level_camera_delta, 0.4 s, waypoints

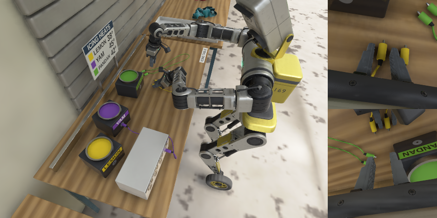R -66 680 918, -13 99 4, -34 0 -94, 27. L -54 826 889, -71 66 26, 34 0 94, 27. Base. Camera 1662, 0 77 64, 100 0 0

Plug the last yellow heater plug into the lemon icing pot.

L500500500500500500473 B500500500
